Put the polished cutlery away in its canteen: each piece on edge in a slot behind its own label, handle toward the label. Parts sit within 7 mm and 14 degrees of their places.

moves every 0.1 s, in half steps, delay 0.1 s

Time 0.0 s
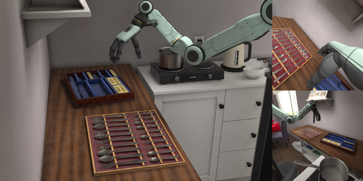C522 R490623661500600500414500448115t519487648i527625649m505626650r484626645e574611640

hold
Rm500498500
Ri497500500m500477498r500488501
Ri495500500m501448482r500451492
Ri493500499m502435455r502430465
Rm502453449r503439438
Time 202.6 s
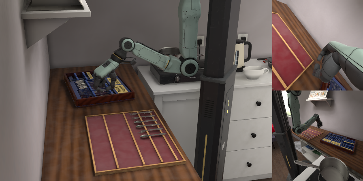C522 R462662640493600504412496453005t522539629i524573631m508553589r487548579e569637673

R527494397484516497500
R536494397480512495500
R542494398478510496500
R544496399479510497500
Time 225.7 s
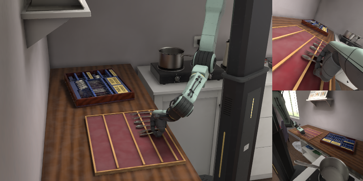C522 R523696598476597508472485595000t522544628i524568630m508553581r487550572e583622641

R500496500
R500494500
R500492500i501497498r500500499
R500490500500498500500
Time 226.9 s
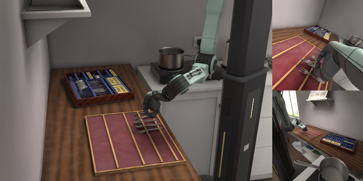C522 R513677614472596500465489593000t522545628i524568631m508553579r487550570e588630661

R467500607500516500500
R469502607500516498500
R465502607498512500500
R458500608498506504500
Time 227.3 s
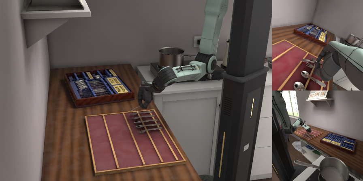C522 R505677638473596501474491596000t523545628i524568631m508553578r487551569e591633672

R459500606498504504500
R457500606498502504500
R455502604495502506500
R457502604495504506500
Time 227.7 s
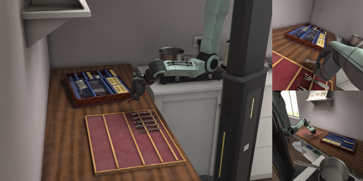C522 R496677661471596498476495597000t523545628i524568631m508553578r487551569e595634680

R457500606497504506500
R457500606497502506500
R457500606498502504500
R457500604498504504500
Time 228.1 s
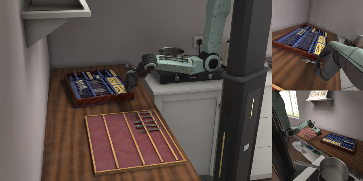C522 R486677685469595495477497597000t523545628i524568631m508553578r487551569e597634683

R455502604497504506500
R455502606497502506500
R455500606497502506500
R457500606498504504500
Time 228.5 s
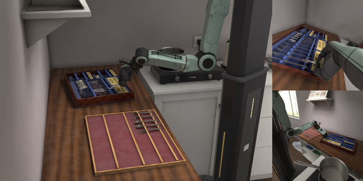C522 R476677708466594493479500598000t523545628i524568631m508553578r487551569e592634685

R455500606496504504500
R455500604495504506500
R455500606497504506500
R457500606498504504500
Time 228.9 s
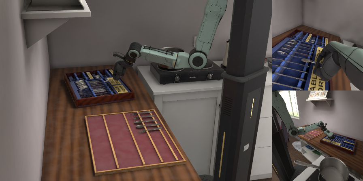C522 R466677731464593490481503598000t523545628i524568631m508553578r487551569e581632690

R457500606498504504500
R455500606496502504500
R455500606496502504500
R455500606497504506500
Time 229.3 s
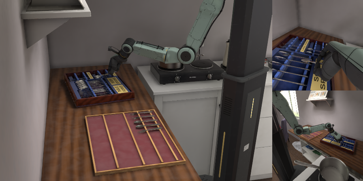C522 R457677754462591487482506598000t523545628i524568631m508553578r487551569e568627700

R468500577498504504500t499501500i501495497m500501499
R486498535
hold
hold
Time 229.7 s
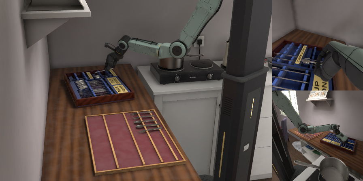C522 R452677764460591487484508598000t522544629i525567631m508554577r487551569e562623705

hold
hold
R481504542500502502500
R468506579498502504500
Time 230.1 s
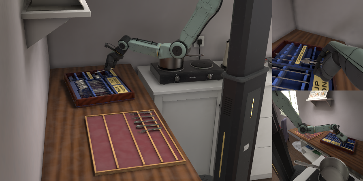C522 R451678768459591487485507599000t522544629i525567631m508554577r487551569e560622707

R473516568
R486528537
R495520514500502500500
hold
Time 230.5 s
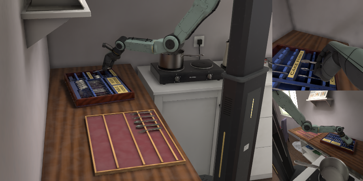C522 R447682778459590486485509598000t522544629i525567631m508554577r487551569e553617713

R502498498
hold
hold
hold
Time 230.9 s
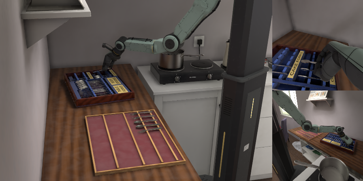C522 R447682778458590486485508599000t522544629i525567631m508554577r487551569e553617714

hold
hold
hold
R498510500498498502500
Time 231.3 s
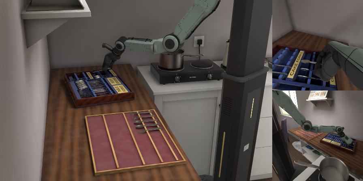C522 R447682777458590486485508599000t522544629i525567631m508554577r487551569e553617714

R496522500
R498526500
R500524500i501497498
R500518500t500501500i500499499
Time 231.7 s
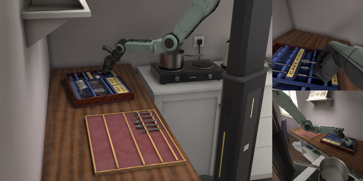C522 R446687777458589485484509598000t522544629i525567631m508554577r487551569e552616715

R500510500t500499500i500501500
R500504500
R500504500t500498500i500501500
R500502502t500498500i500501500
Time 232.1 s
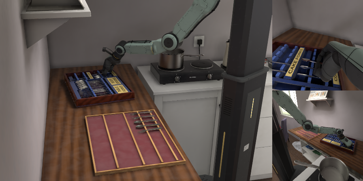C522 R446689777458589485484509598000t522543629i525568631m508554577r487551569e551615715

R500500504t500497500i499503500
Rt500498500m500500501r500500501
R500498504t500499500m500499505r500498504
R500498504i500501500m500498508r500499506
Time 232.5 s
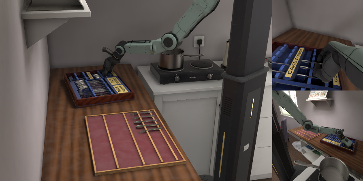C522 R446689778458589485484509598003t522540629i524571631m508554579r487551570e551615716

R497496506m500499509r500499507
R497496506r500499506
R497492506r500499505
R500488504m500500502r500499503
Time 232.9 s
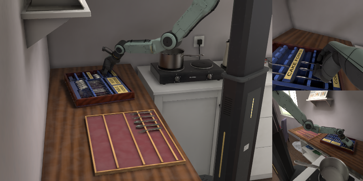C522 R445688779458589485484509598003t522540629i524572631m508553588r487549578e550614716

R500484504
R500488502
hold
hold
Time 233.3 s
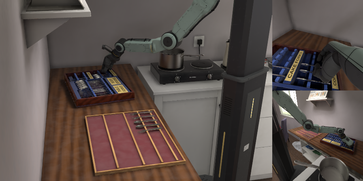C522 R445685780458589485484509598003t522540629i524572631m508552589r487548579e550614716

Rm500500501
R500496498
R505480490
R510466479
R522474448502500498500
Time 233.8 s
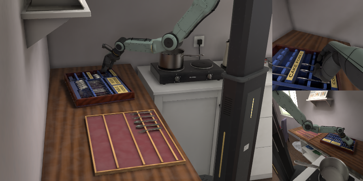C522 R446681778458589485485509598003t522540629i524572631m508552590r487548579e553617714

R533488417504498496500
R540498404504498496500
R543502402504498496500i500501500
R543504402
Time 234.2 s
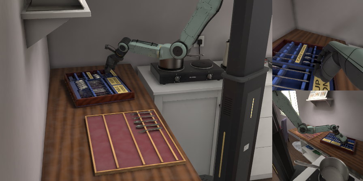C522 R455680758460591489484505599003t522540629i524572631m508552590r487549579e566626701

R541502402502498496500
R541502402504498496500
R541504402502498496500
R543504400502498496500
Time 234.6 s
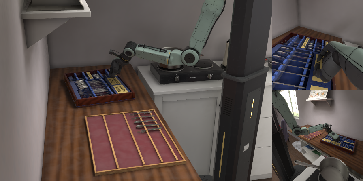C522 R463680739462592491483503599003t522540629i524573631m508552590r487548579e575630694

R541502402504498496500
R541504402502498496500
R541504402502498496500
R541504402503498494500
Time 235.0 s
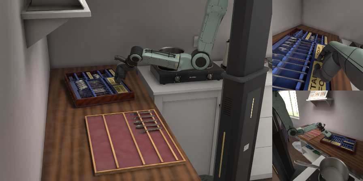C522 R473680715464593494483500598003t522540629i524573631m508552590r487548579e589634686

R543504402503498494500
R543504400502498496500
R541502400502498496500t501499500
R541504402502498496500
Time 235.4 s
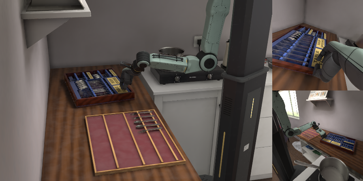C522 R483680693467594497482497598003t522540629i524573631m508552590r487548579e596634684

R541504402502498496500t500499500
R541504402505498494500
R541506400505498494500
R541506400502498496500
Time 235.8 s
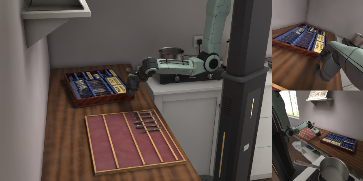C522 R492681672469595501481493598004t522539629i524573631m508552590r487548579e596634682

R541504402502498496500i500501500
R541504402503498494500
R541504400503498494500
R541504400503498494500
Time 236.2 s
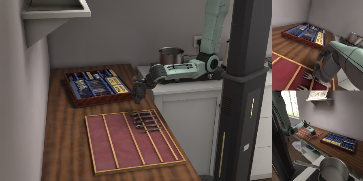C522 R502682650471596503480491598005t522539629i524574631m508552590r487548579e593634676

R541506400503498494500
R537506399502494496500
R533504397500490498500
R533504397500488500500
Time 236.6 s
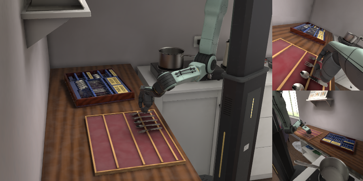C522 R510683628472596505476488596005t522539629i524574631m508552590r487548579e589632666

R531506399500486500500
R532514403502490500500
R533524415502496498500
R529532453503508492500
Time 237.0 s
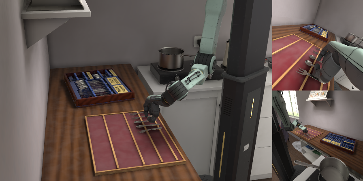C522 R517686608471596505470486594005t522539629i524574631m508552590r487548579e587628653

R521532490503518490500
R510520505501514494500
R504506504
hold
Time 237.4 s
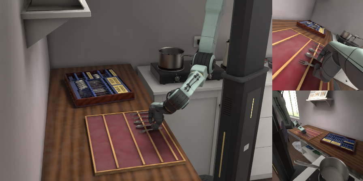C522 R520690607476597509478485596005t522539629i524574631m508552590r487548579e584625648

hold
hold
hold
hold
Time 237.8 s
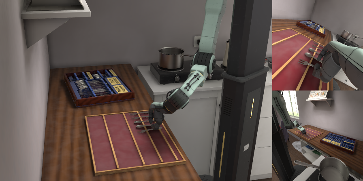C522 R521690606476597509478486596005t522539629i524574631m508552590r487548579e584626648

hold
hold
R502512496500490498500
R503524492502482498500t500501500i500499500
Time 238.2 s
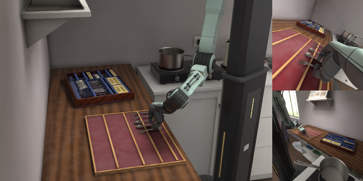C522 R521691606476597508475486596005t522539629i524574631m508552590r487548579e585626648

R503524494502486500500
R500520498i500498500
R500516502t500502499i500497499m500500499r500500499
R500512502t500501500i500499500m499500500r500500501
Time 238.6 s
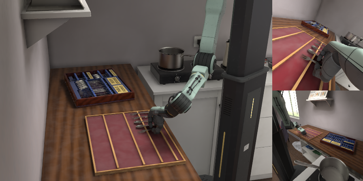C522 R521696606476597508469485594003t522540629i524572631m508552590r487549579e585626648

hold
Ri500501500r500500501
hold
Rt500502500i500496500
Rt500504500i501495500
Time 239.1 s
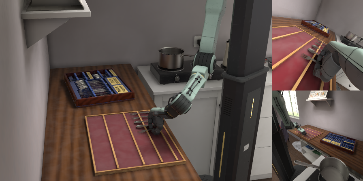C522 R521697606476597507469485594001t522542629i524571631m507552590r487548580e585626649

Rt500504500
Rt500499500i500499499
Rt500501499i500497498m500500498r500500498
Rt500502498i500496498m501500496r500500496
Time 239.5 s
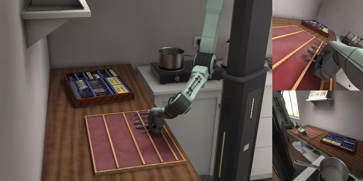C522 R521697606476597508469485594000t523543629i525569631m507552589r487549580e585626649

hold
Rt500504499m500500496r500500496
Rm500500496r500500497
Rm500500496r500500497
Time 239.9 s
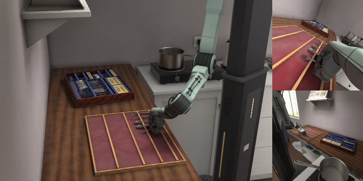C522 R521697606476597508469485594000t522543628i524568630m508552584r487549575e585626649

Rm500500496r500500497
R500500500
R500498500m500500497r500501497
R500496500
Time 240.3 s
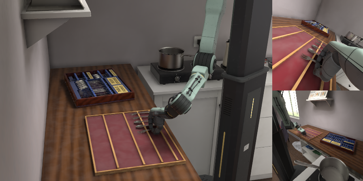C522 R521697606476597508469485594000t522544628i524568631m508552580r487549572e585626649

R500494500i501496498m500501498r500501498
R500494500
R500492500r500501499
R498482500500498500500
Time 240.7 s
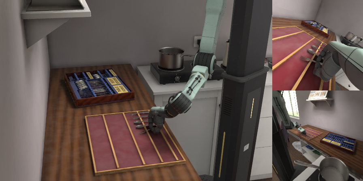C522 R521695606476597508469485594000t522545628i525567631m508553578r487550570e585626649

R496468498498496502500
R488448503498492504500
R476426514495486506500
R464420532495486506500
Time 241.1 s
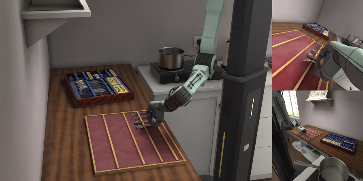C522 R518684606473596503463487592000t522545628i525567631m508553578r487551569e587628654

R454430553497492506500
R448444569500500504500
R447456581500508500500
R449466585500512500500
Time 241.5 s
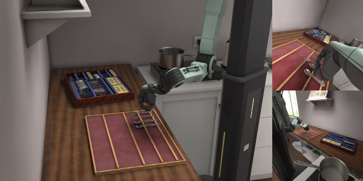C522 R507670621472596501462488592000t522545628i525568631m508553578r487551569e588631663

R451468587502512500500
R450470589502514498500
R450472589502514498500
R446472589502510500500
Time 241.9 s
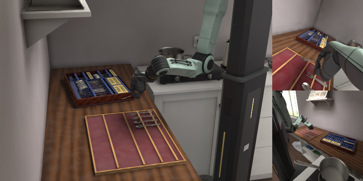C522 R496664640474596504471488595000t522545628i525568631m508553578r487551569e585631668

R443472586500506502500
R441474584500504504500
R441476586500502504500
R441478586500502504500
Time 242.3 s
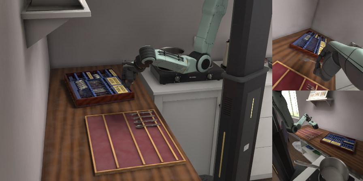C522 R483658659473596503474489596000t522545628i525568631m508553578r487551569e581631672

R441478586500502504500
R439480586500502504500
R439480586500504504500
R439482586500504504500
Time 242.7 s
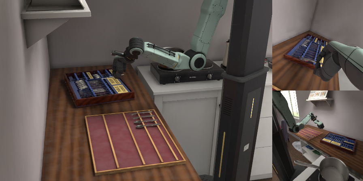C522 R470653679472596503476490597000t522545628i525568631m508553578r487551569e575630675

R439482586498502504500
R441484586498502504500
R439484586
R439486586500502504500t501503499
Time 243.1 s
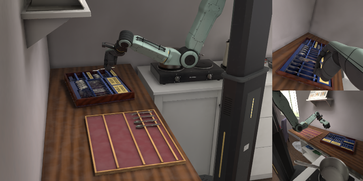C522 R456650698470595501477491597000t522545628i525568631m508553578r487551569e565627680

R438488588500504504500
R438488588500504504500
R439488586500502504500
R439490586498502504500
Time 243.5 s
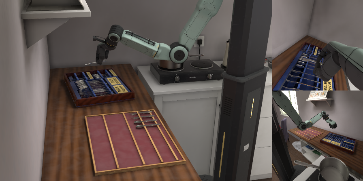C522 R445647715469595501479492597000t523545628i525568631m508553578r487551569e556623684

R438492588498502504500
R438492588500504504500
R438494588500504504500
R438494588498502504500
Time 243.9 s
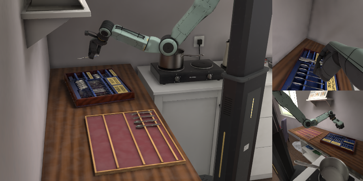C522 R429645736467594500482493598000t523545628i525568631m508553578r487551569e541613695

R438494588498502504500
R441496582500502504500
R448496575500502504500
R453498567
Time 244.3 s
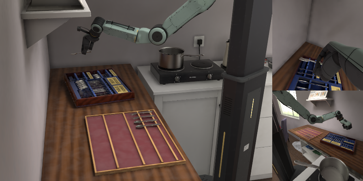C522 R417645755466594499483494598000t523545628i525568631m508553578r487551569e529600704

R458498556500502504500
R467498545
R481498524500502502500
hold
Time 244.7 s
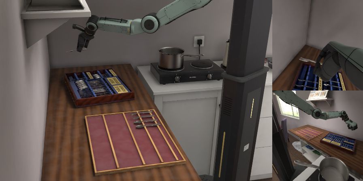C522 R410645765465594499484495599000t523545628i525568631m508553578r487551569e521587711

R500500498
hold
hold
R500508500
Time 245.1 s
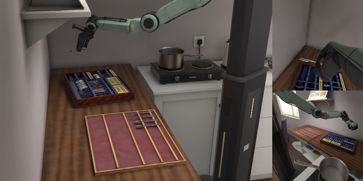C522 R410644764464593499484495599000t523545628i525568631m508553578r487551569e521587710

R500520500e500518500
R500530500e500536500
R500542500e500542500
R500550500e498538500
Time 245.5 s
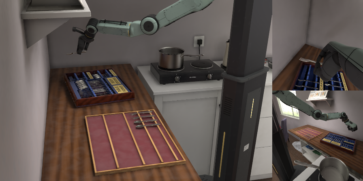C522 R410650764464593499484495599000t523545628i525568631m508553578r487551569e521591710

R500546500e500538500
R500542500e500540500
R500540500e500540500
R500540500e500540500
